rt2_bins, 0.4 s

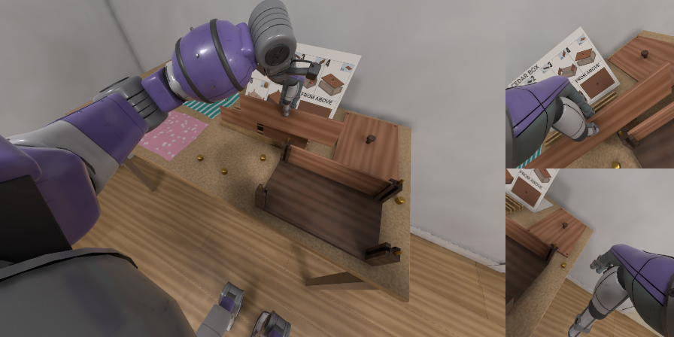R 396 -332 246, 0 0 -100, 100 0 0, 96, tips 15 -12 123, 21 106 124, 4 106 125, -13 107 122. L 559 145 225, 0 -1 -100, -100 6 0, 3, tips 15 -36 124, 21 -54 126, 4 -54 125, -13 -52 122. Base. Head 29 54. Camera 145 35 518, 51 28 -81, 48 -88 0

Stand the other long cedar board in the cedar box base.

0 128 128 128 128 128 128 0 128 128 128 128 128 128 128 128 128 128 128 128 89 92 128 126 127 128 255 128 128 128 128 128 128 128 128 128 128 128 128 128 128 128 128 128
